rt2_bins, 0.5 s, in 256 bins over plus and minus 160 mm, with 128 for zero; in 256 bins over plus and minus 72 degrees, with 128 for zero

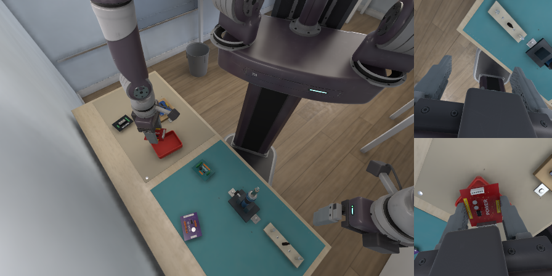R 309 -365 80, 1 0 -100, -96 -28 -1, 52. L 433 191 185, 0 0 -100, 0 -100 0, 94. Base. Camera 583 -78 634, -49 -17 -85, -35 94 2

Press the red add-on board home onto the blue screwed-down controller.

0 44 89 129 128 128 80 141 128 128 128 128 128 128 0 128 128 128
